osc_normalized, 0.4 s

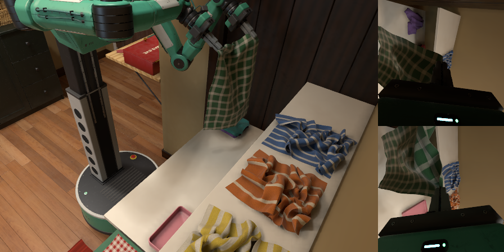R 564 188 1352, 82 13 -56, 55 9 83, 2. L 610 376 1351, 83 -4 -56, 56 -3 83, 2. Base. Camera 1086 -656 1812, -46 60 -66, 78 62 3

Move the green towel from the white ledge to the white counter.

[-0.092, -0.347, -0.171, -0.022, 0.113, 0.042, 0.93, -0.172, -0.234, -0.171, 0.000, 0.119, 0.068, 1.00, 0.000, 0.000, 0.000]
